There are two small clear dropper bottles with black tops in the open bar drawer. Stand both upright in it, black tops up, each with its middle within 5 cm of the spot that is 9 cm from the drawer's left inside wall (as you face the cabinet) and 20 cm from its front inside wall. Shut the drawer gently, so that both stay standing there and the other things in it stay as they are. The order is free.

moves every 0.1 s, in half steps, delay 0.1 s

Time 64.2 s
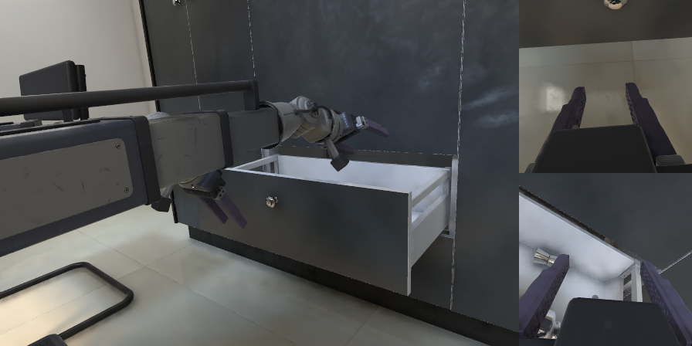C513 R561534449572534561569453445079e500512394 L482565424537583541575500433044e434512387

R554486397498512490500 L579496559503504499500
R549486404498512490500 L556496541
R539488423497510492500 L532496527
R526492448498508495500 L518496519
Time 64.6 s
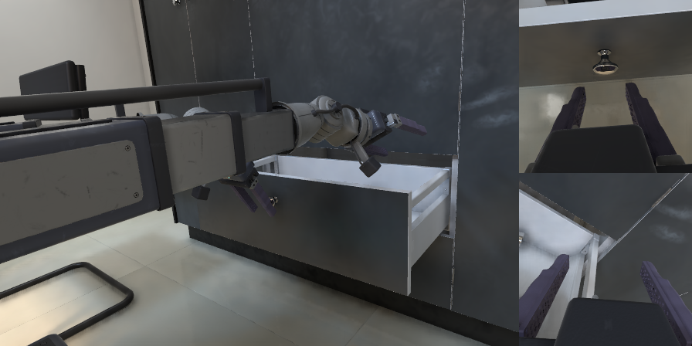C513 R572532428579531553561448440079e505512378 L497564435538582542573500432044e450512398

R514494473499504497500 L513496514
L513496514
L515498517
L516498518
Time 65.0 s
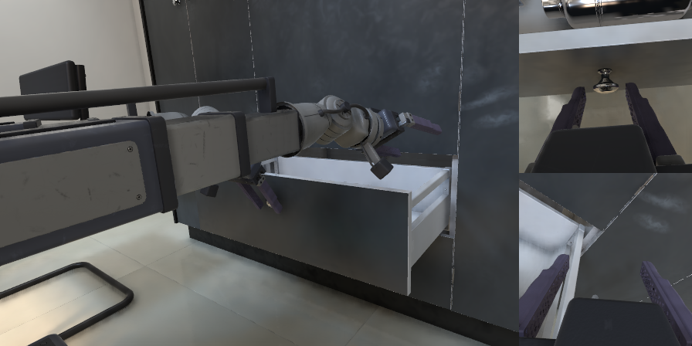C513 R575531423581530551558446439079e506512374 L500564439539582542573500432044e453512401

L513498514
L511496511
L510496513
L513496514
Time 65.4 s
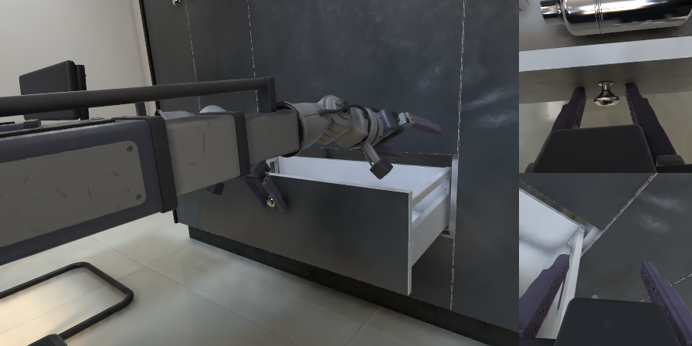C513 R575531423581530551558446439079e506512374 L503564441539582542573500432044e456512403

L513496514
L513496516
L515496517
L517496520
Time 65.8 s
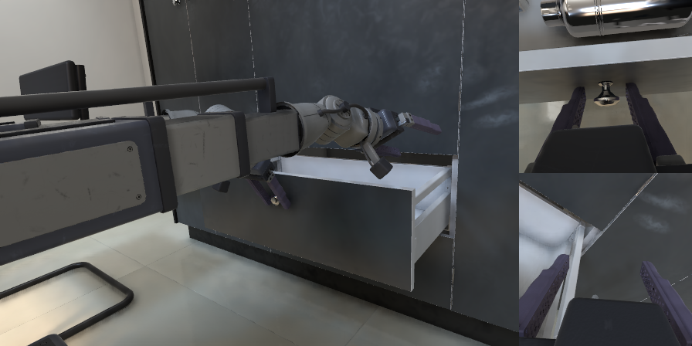C513 R575531423581530551558446439079e506512374 L505564444539582542573500432044e459512406

L519496521
L519496521
L519498521
L520498524
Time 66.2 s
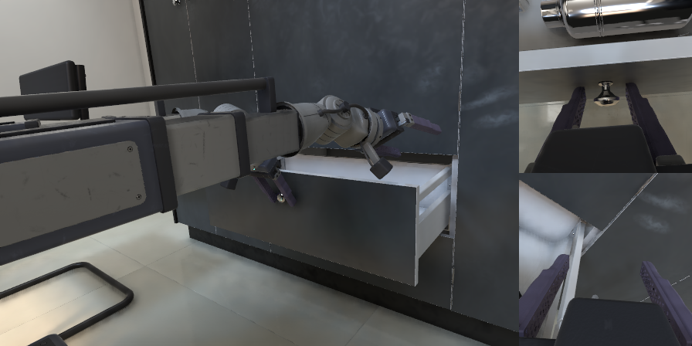C513 R575531423581530551558446439079e506512374 L509564448538582542573500432044e462512409

L521498526
L523496527
L523496527
L525496528
